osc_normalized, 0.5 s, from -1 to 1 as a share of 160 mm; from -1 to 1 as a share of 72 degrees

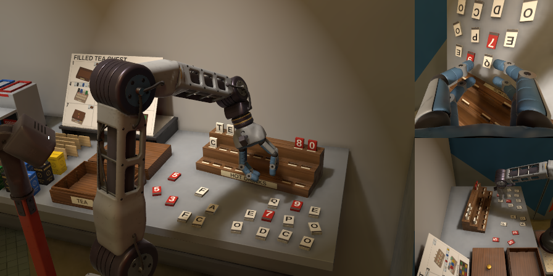R 680 -261 886, -14 -42 -90, -19 90 -39, 34, tips 18 -25 147, 18 25 147, -18 25 147, -18 -25 147. Base. Camera -333 -499 1510, 83 34 -44, 35 -94 -6

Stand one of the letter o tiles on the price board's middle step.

[-0.323, -0.643, -0.137, 0.035, 0.436, -0.017, 0.46, 0.000, 0.000, 0.000, 0.000, 0.000, 0.000, 0.000, 0.000, 0.000, 0.000, 0.000, 0.000, 0.000, 0.000, 0.000]
